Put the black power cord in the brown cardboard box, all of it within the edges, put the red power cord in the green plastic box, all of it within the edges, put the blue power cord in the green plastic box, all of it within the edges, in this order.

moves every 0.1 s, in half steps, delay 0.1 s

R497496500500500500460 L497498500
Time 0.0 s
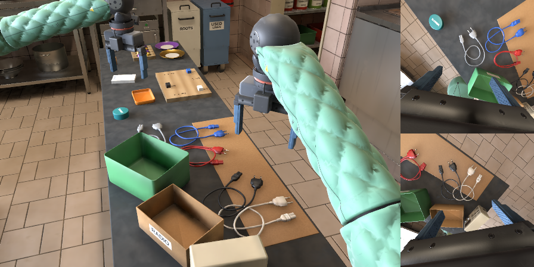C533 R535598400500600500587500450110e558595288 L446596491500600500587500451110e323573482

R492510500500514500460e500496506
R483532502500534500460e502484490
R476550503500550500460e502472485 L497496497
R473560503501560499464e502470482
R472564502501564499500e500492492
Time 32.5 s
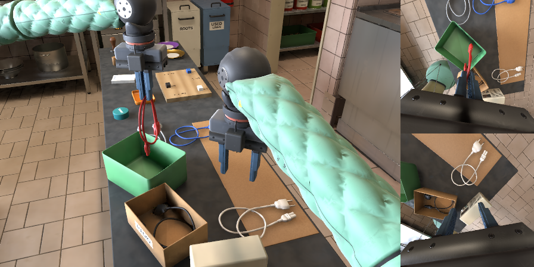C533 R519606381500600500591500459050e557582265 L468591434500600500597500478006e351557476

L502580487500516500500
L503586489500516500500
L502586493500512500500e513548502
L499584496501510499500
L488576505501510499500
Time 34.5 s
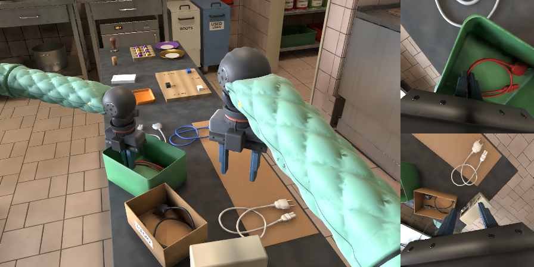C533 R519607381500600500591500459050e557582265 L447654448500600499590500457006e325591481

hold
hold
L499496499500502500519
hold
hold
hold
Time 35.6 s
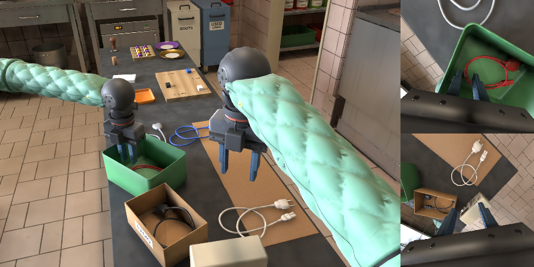C533 R519607381500600500591500459050e557582264 L447643448500600500590500456025e325585482

L497402500
L497406500
L497420500
L499450499e514474498
L499476499
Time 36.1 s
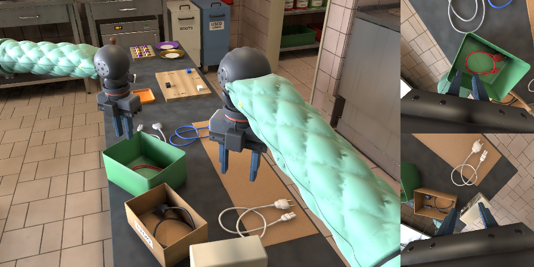C533 R519606381500600500591500459050e557582265 L447623448501600500590500456025e325575482

hold
hold
hold
hold
L509496519500500500520
L521498541
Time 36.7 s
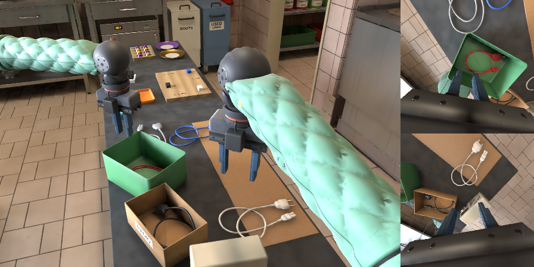C533 R519607381500600500591500459050e557581264 L447623448500600500590500456025e326574482

L533500562500498500500
L540502577
L546502586501498501500
L547504584501498501500
L549510586
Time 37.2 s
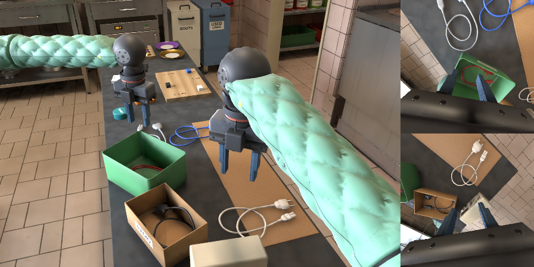C533 R520607381500600500591500459050e557581264 L457623467499600500590501457045e333575481

L547518584501498499500
L546526583
L545530581501498499500
L545532581501498499500
L543532574501498499500
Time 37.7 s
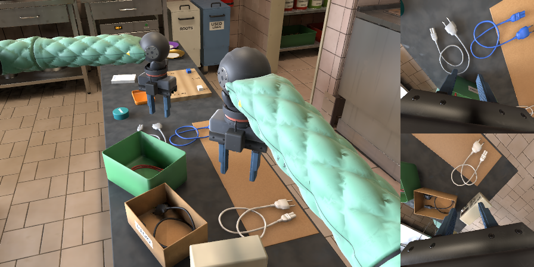C533 R520607381500600500591500459050e557581264 L470630489499600499591501459045e345579479

L536526560
L524518544
L512508525
hold
hold
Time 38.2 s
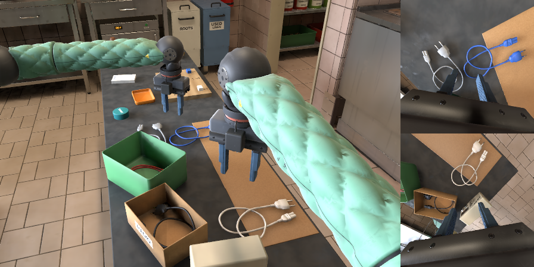C533 R520607381500600500591500459050e557581264 L477636501499600500591501459045e353581477

hold
L501520499501494499500
L503548500501490499500
L501574499
L500580500
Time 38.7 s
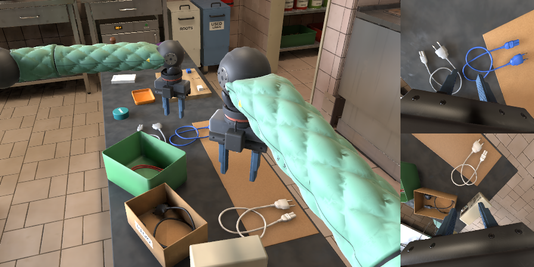C533 R520607381500600500591500459050e557581264 L478643501500600500593501463045e353586477

L499570499500500497500
L497552497
L497536497
L499526499
L497514500
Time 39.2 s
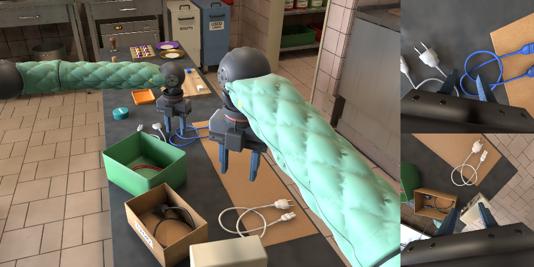C533 R519606381500600500591500459050e557581264 L478658501501600500593500463044e353593477

L497508500
hold
hold
L497508500501500501460
L497508500501500501460
L497508500501500501460
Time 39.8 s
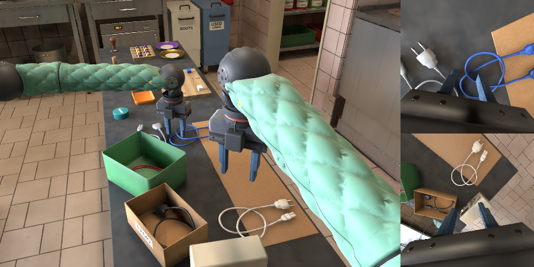C533 R519607381500600500591500459050e557581265 L478659501501600500593499463044e353593477

L496508501501500501465
hold
L493508501
hold
hold
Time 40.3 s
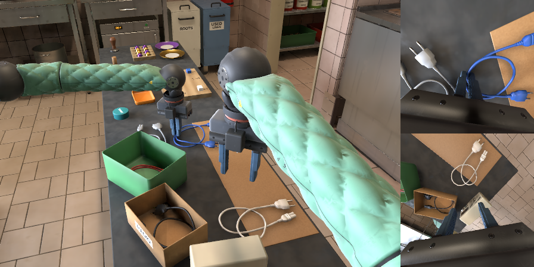C533 R519607381500600500591500459050e557581265 L479659501501600500593499463007e354593477

hold
hold
hold
hold
hold
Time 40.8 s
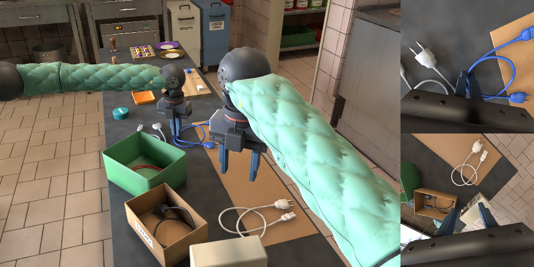C533 R519607381500600500591500459050e557581265 L479659501501600500593499463007e354593476

L494502500
L496494501
L497478500
L501460499
L506442495
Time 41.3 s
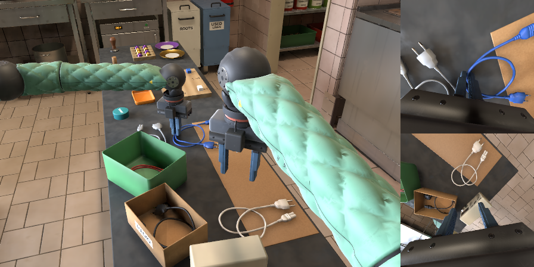C533 R519607381500600500591500459050e557581265 L478656501500600500593500463004e354591477

L510430493
L516416494e537458493
L517408492500498503500e539452489
L519396491e540456488
L519392488500498500500e539456486
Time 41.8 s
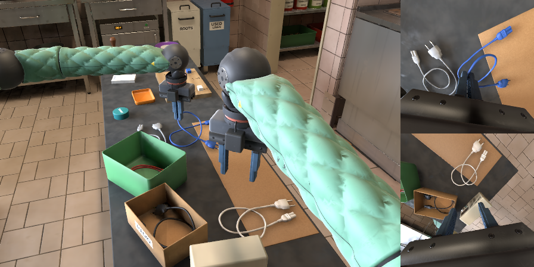C533 R520607381500600500591500459050e557581264 L483636499499600501593501464004e358579476

Re502504509 L518394481500496500500
L515398475500492500500
L510394469500488500500
L502400460500486500500
L491406451500484500500
